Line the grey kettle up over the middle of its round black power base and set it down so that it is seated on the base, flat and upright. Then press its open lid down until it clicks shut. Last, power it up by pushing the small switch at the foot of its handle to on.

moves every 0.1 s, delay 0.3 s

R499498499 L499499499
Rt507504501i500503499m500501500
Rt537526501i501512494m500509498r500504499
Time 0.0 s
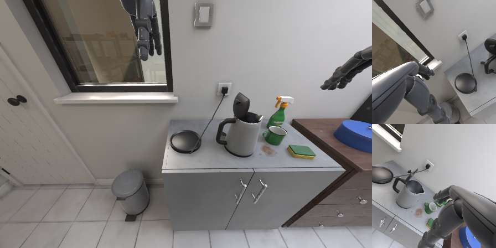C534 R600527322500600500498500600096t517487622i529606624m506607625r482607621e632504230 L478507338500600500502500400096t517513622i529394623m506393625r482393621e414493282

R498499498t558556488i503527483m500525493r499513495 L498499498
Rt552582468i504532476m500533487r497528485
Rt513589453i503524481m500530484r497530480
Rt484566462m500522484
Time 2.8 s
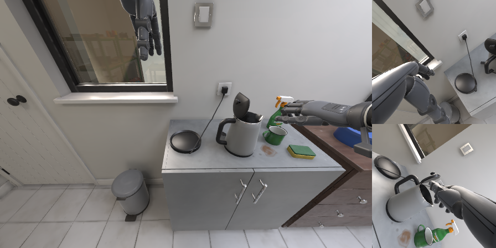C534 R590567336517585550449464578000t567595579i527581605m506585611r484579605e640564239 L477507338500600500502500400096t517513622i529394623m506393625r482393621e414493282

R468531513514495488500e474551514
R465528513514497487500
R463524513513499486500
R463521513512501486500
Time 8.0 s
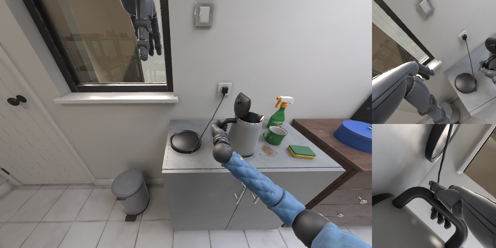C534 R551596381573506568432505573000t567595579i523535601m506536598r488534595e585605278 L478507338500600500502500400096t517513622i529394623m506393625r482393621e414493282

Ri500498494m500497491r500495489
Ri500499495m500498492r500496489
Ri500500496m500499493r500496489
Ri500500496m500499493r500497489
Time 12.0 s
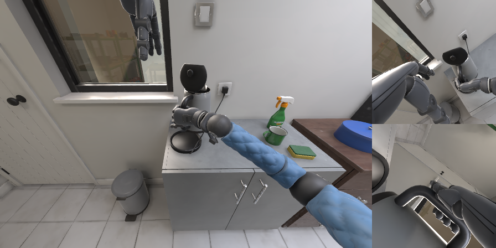C535 R492567372485510598402508484000t566597578i523532580m506528578r489523573e585584295 L478507338500600500502500400096t517513622i529394623m506393625r482393621e414493281

R485508495e490505500
R493515497e496509496
R498519498e500511494
R500519498e501511493
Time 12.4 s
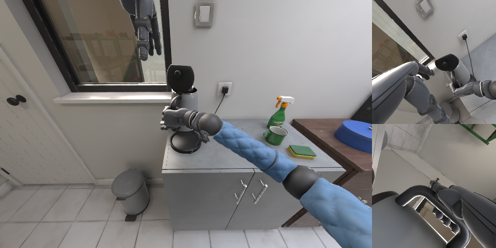C534 R482569371478510597403509477000t566597578i523532581m506528578r489523573e580583296 L478507338500600500502500400096t517513622i529394623m506393625r482393621e414493281

R500519498503500498500e502510493
R500516498504499498500e502508494
R500511498e501505496
R500505498504500497500e501501499
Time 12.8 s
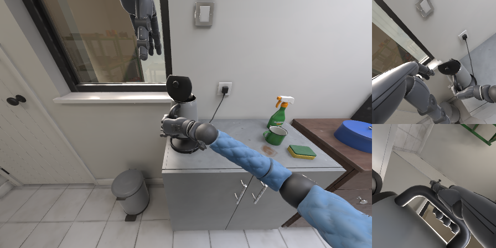C534 R481581371478510597403508477000t566597578i523532580m506528578r489523573e579589293 L478507338500600500502500400096t517513622i529394623m506393625r482393621e414493281

R500500498e501498501
R500497498e501497502
Re501497502
hold
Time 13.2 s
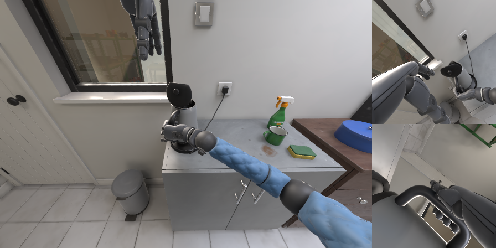C535 R481585371478508597403509477000t566597578i523532580m506528578r489523573e579592291 L478507338500600500502500400096t517513622i529394623m506393625r482393621e414493281

hold
hold
R500495498503500498500
R503498496
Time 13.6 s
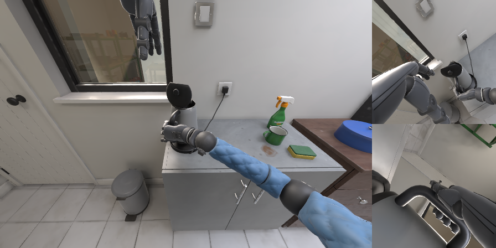C534 R481585371478508597403509477000t566597578i523532580m506528578r489523573e579592291 L478507338500600500502500400096t517513622i529394623m506393625r482393621e414493281

R506503493502500497500
R508507491501500496500
R508506491
R505504493501500497500
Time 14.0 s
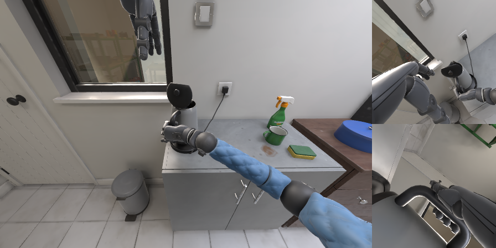C534 R483587369478508597403509477000t566597578i523532581m506528578r489523573e580593290 L478507338500600500502500400096t517513622i529394623m506393625r482393621e414493281

R502504497
R500504498
R500504498
R500501498
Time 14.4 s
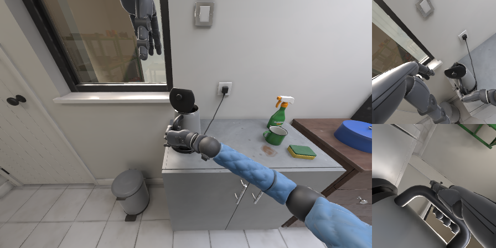C534 R484590368478510597403509477000t566597578i523532580m506528578r489523573e583594288 L478507338500600500502500400096t517513622i529394623m506393625r482393621e414493281

hold
hold
hold
Rt500501500i500501506m500504510r500504511
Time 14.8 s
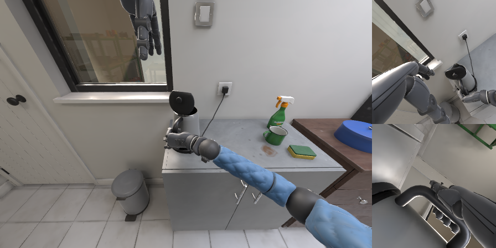C534 R484592367478510597403510477000t566597578i523532581m506528578r489523573e583595288 L478507338500600500502500400096t517513622i529394623m506393625r482393621e414493281

Ri500505510m500504511
Rm500504511r500504511
Ri500506509m500506511r500506511
Ri500507509m500506510r500506510
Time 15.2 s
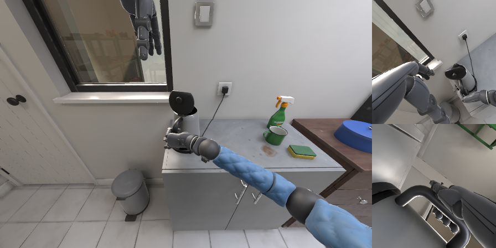C534 R484591368478508597403510477000t566597578i523533586m506530585r489525581e582595288 L478507338500600500502500400096t517513622i529394623m506393625r482393621e414493281

R501504500498500502500t500499500i500507509m500507510r500507510
Ri501508508m500508510r500508510
Ri501509508m500509509r499508510
Ri501509508m500509509r499509509
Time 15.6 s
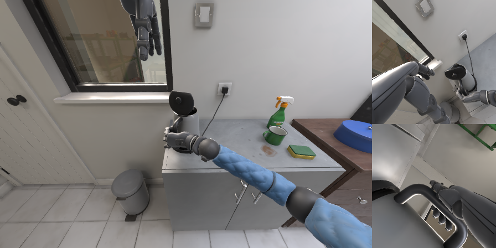C534 R484592368478509597403510477000t566597578i524542597m506537598r488532594e583595288 L478507338500600500502500400096t517513622i529394623m506393625r482393621e414493282

Ri501509507m500510509r499510509
Ri500506505m500511508r499511508
Ri500505504m500511507r499511507
Ri500503504m500509506r499511506
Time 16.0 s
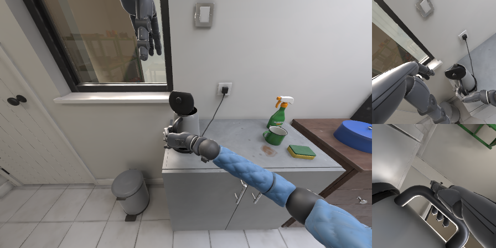C534 R484592368478510597403509477000t565597577i524552607m506548610r488543606e583596288 L478507338500600500502500400096t517513622i529394623m506393625r482393621e414493282

Ri500503504m500506505r499508505
R500500499i500503503m500504504r500505504
R500500495i500503503m500503504r500503503
R499499490i500503503m500503503r500503503
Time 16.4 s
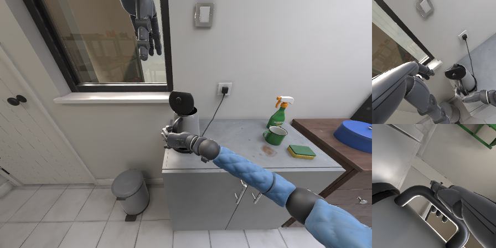C534 R484592368478510597403509477000t565597577i525558613m506560618r486556614e582596288 L478507338500600500502500400096t517513622i529394623m506393625r482393621e414493282

R497498484i500503503m500505504r500506504
R495498479i500503503m500509504r499511504
R494499471i500504503m500509503r499513503
R493498465i500504503m500507501
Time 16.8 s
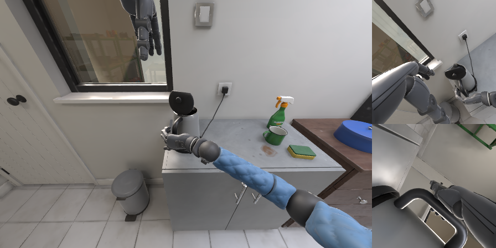C534 R484592364478510597403509477000t566596578i525562617m506564623r486561619e582598286 L478507338500600500502500400096t517513622i529394623m506393625r482393621e414493282

R492498462i500504503r499506500
R492498464i500504502m500502499
R495499478i500504502
Ri500504502
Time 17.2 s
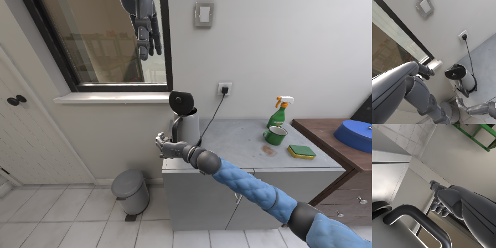C534 R481592350478510597403509477000t566596578i525566621m506574625r485573622e581605280 L478507338500600500502500400096t517513622i529394623m506393625r482393621e414493282

R500499499i500504502
Ri500504502
Rt504495501i499493501m500492500r501494500
Rt500492503i499493501m500491500r501490500
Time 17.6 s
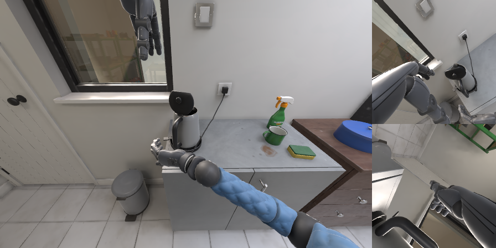C534 R480592345478510597403509477000t566596578i526572623m506575624r485575621e580607277 L478507338500600500502500400096t517513622i529394623m506393625r482393621e414493282

Rt500492503m500486495r501486496
Rt499491503i499492500m500486494r501486495
Rt497492502i499491499m500487494r501487495
Rt493495501i499491499m500488493r501487494
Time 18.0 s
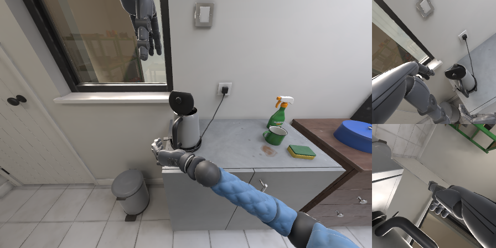C534 R479592345478510597403509477000t566590580i525566625m506565624r486565620e580607277 L478507338500600500502500400096t517513622i529394623m506393625r482393621e414493282

Rt490498499i499490497m500488492r501488493
Rt489500498i499492498m500489492r501488492
Rt491500499m500489491r501489492
Rt494500501m500490490r501490491
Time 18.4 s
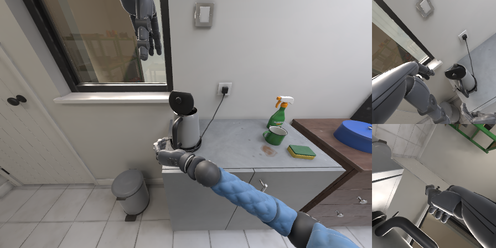C534 R479592345478510597403509477000t559583582i524556624m506549614r487548613e580607277 L478507338500600500502500400096t517513622i529394623m506393625r482393621e414493282

Rt496499502m500491490r501490491
Rt496499502m500492490r501491490
Rt496499502m500493489r501492490
R501497499499501501500t496499502m500493489r500493489
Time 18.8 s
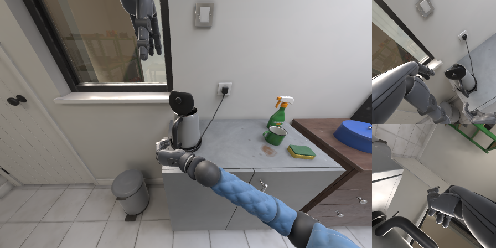C534 R479592345478510597403509477000t550583582i524550622m506536603r488535602e580607277 L478507338500600500502500400096t517513622i529394623m506393625r482393621e414493282

R501491500495503505500m500496491r500494489
R501485500491504510500t498500501m500498493r500496491
R502481500490505512500m500500495r500498493
R502481500490505513500m500501496r500500494
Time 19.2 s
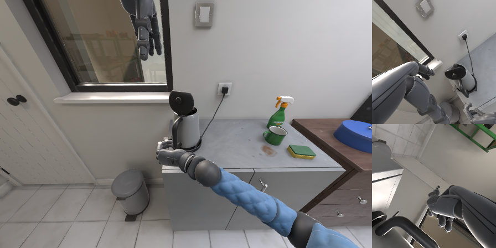C534 R480591345479512597402505478000t545582584i524550622m506527589r489526589e579608277 L478507338500600500502500400096t517513622i529394623m506393625r482393621e414493282

R502481501489505513500m500501496r500500495
R502481501489505513500t500500499m500501496r500501496
R502481501489505513500m500502496r500501496e490497505
R502481501489506513500m500502496r500501496e497491511
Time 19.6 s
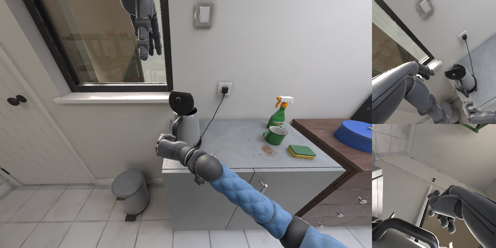C534 R481583346483526595403481488000t544582585i524550622m506528583r489524579e573610276 L478507338500600500502500400096t517513622i529394623m506393625r482393621e414493282

R503480502489506513500m500502496r500502496e499488514
R504480502488506513500m500502496r500502496e500488514
R504480503488506514500m500502496r500502496e501487515
R503481503489505514500m500502496r500502496e502487514
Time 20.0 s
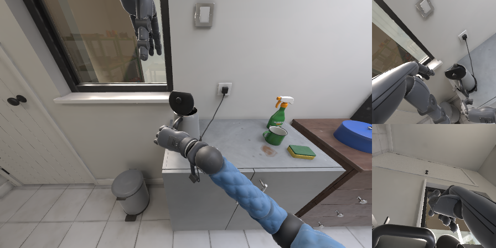C534 R482576347485538591407463499000t544582584i524550622m506530578r488525575e570608279 L478507338500600500502500400096t517513622i529394623m506393625r482393621e414493282

R504483504489505513500m500502496r500502496e501488512
R505484505489505512500m500502496r500502496e499489511
R505484505490505512500m500503497r500502497e499489510
R505485505490505512500m500503497r500503497e500489510
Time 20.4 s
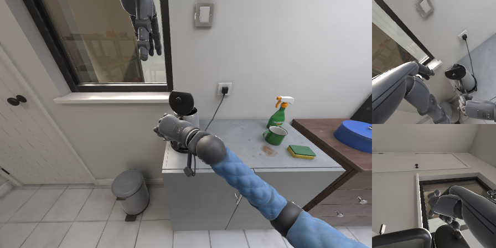C534 R483569348483550585417446515000t544582584i524550622m506533573r488528570e571602285 L478507338500600500502500400096t517513622i529394623m506393625r482393621e414493282

R505486506490505512500m500503497r500503497e501489510
R506488507490505511500m500503497r500503497e503489509
R506488507491505511500t500500501m500503497r500503497e504488508
R506489508491505511500m500503497r500503497e505488508
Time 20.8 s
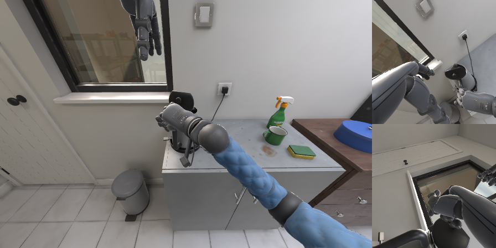C534 R485563351479560577430436531000t544582584i524550622m506536569r488532565e571597289 L478507338500600500502500400096t517513622i529394623m506393625r482393621e414493282

R507489509490505512500r500503497e504488508
R507489510489505512500r500503497e504488508
R508488511490505512500e505487509
R508488512491504511500e506487508
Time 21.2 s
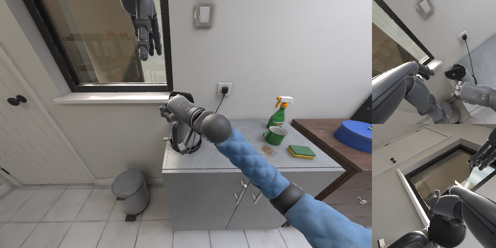C534 R488559355473567569445430546000t544582584i524550622m506540565r487535561e572592293 L478507338500600500502500400096t517513622i529394623m506393625r482393621e414493282

R509488513492504509500e503489506
R508488513495503507500
R507490514497501504500
R508490517
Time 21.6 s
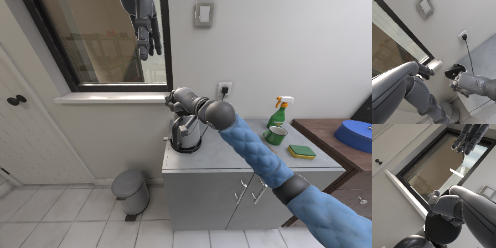C534 R491555360466571561460430559000t544582585i524550622m506540565r487537559e574587296 L478507338500600500502500400096t517513622i529394623m506393625r482393621e414493282

R509492519
R510496521
R511500524
R512504525
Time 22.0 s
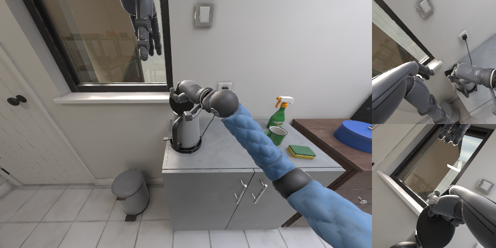C534 R494551368464572559463431562000t544582585i524550622m506540565r487537559e575583298 L478507338500600500502500400096t517513622i529394623m506393625r482393621e414493282

R512507524
R511510523
R510511521
R508512518
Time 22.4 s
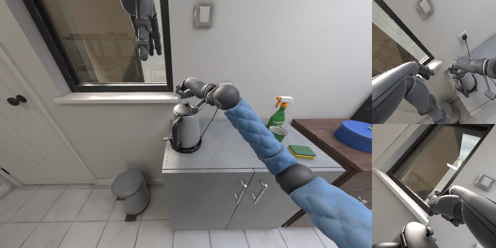C534 R499553379464572559463431562000t544582584i524550622m506540565r487537559e577581299 L478507338500600500502500400096t517513622i529394623m506393625r482393621e414493282

R505512511
R502512504
R501511500
R500511499
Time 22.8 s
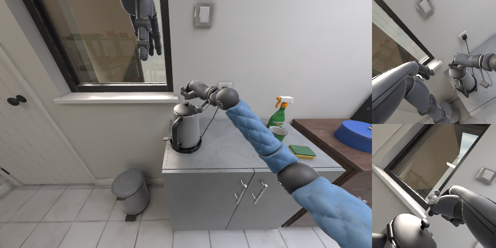C534 R503560388464572559463431562000t544582584i524550622m506540565r487537559e578581298 L478507338500600500502500400096t517513622i529394623m506393625r482393621e414493282

R500512499
R500514499
R499513500i500496498
Ri499492496
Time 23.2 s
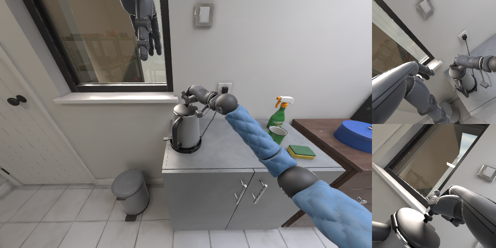C534 R503563388464571560463430561000t544582584i524553623m506540565r487537559e578584297 L478507338500600500502500400096t517513622i529394623m506393625r482393621e414493282

Ri499488494
hold
R499506500i499489496
R498491498i499490497
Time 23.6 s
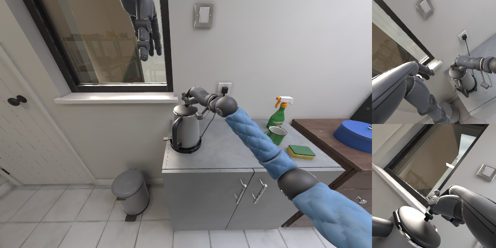C534 R503564388463570561464429560000t544582584i524554623m506540565r487537559e578585297 L478507338500600500502500400096t517513622i529394623m506393625r482393621e414493282

R494476496499501497500i499492498
R479473492500503495500i499492498e482481512
R463482488501506492500i500502501e468484512
R452494487501507490500i500505501
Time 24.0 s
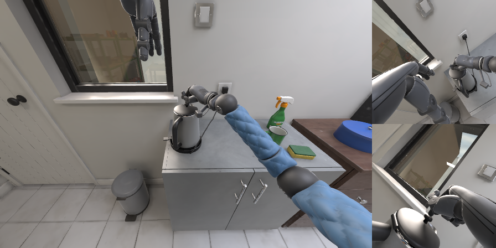C534 R501558387466572560463431562000t544582584i523545620m506540565r487537559e576582298 L478507338500600499502499400096t517513622i529394623m506393625r482393621e414493282

R449501488501508489500i501506502
R455507489502508489500e458488503
R463516489502508489500e471485503
R474526492501508489500e483483504
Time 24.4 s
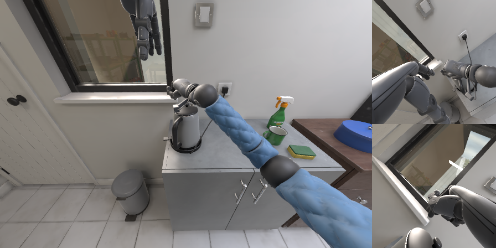C534 R483556383481575563460435565000t544582584i524549621m506540565r487537559e560576302 L478507338500600500502500400096t517513622i529394623m506393625r482393621e414493282

R484536495501507489500e490485504
R492545498501507489500e494488502
R497550498501507489500e493491501
R499552498501507489500e488492500
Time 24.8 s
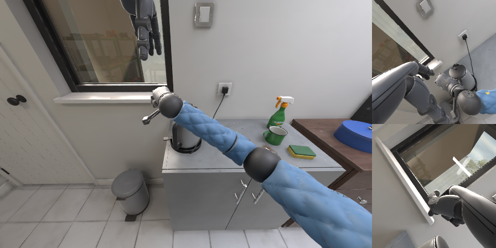C534 R472568380502575566457441568000t544582584i524550622m506540565r487537559e551569304 L478507338500600500502500400096t517513622i529394623m506393625r482393621e415493282

R500551499501507490500e482499497
R501546499501506492500e482509494
R501541498500504494500e484515492
R503535499500502497500e490516492
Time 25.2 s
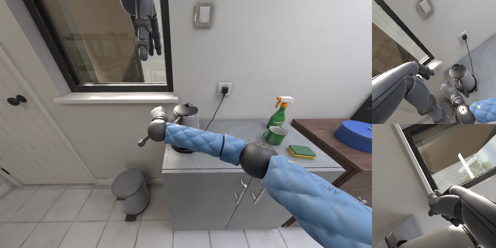C534 R471591381522572566456447572000t544582584i524550622m506540565r487537559e546567303 L478507338500600500502500400096t517513622i529394623m506393625r482393621e414493282

R505531499e495514493
R504523499
R502515499
R501512498
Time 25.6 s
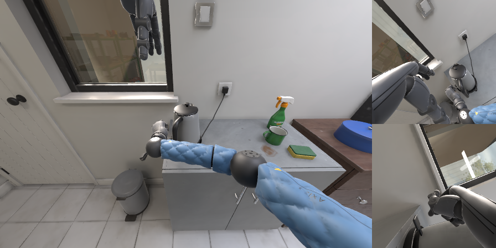C534 R472608381529570565456449574000t544582584i524550622m506540565r487537559e542573300 L478507338500600500502500400096t517513622i529394623m506393625r482393621e415493282

R501510498
R501507499i500500499
hold
R501500499
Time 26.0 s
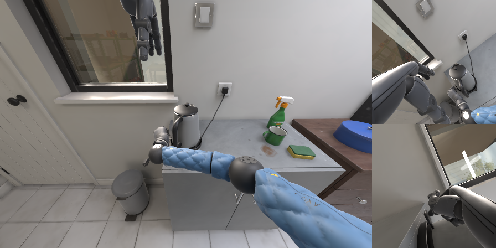C534 R473614381529570566456449574000t544582585i524550622m506540565r487537559e541576299 L478508338500600500502500400096t517513622i529394623m506393625r482393621e414493282

R501500499
R501497499t506503502i500497492m500504510r500503509
R498485497t517509500i502513477m500520531r499517530
R494471495t520512496i504537478m500540542r497540544
R490466486t514509494i503530492m500538534
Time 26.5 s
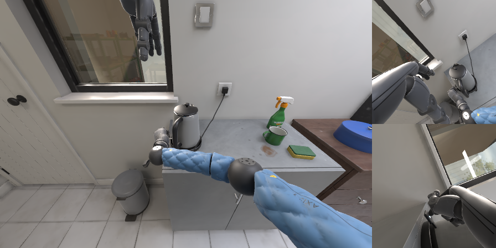C534 R472615381528570566456449574000t544582585i524551621m506540565r487537560e541577299 L478508338500600500502500400096t517513622i529394623m506393625r482393621e414493282

R488468476t506505494i501514501
R487470470t502502497i500503503m500512504r499511503e497489503
R487470467m500505501e494488503
R486470465t501501499e492490501
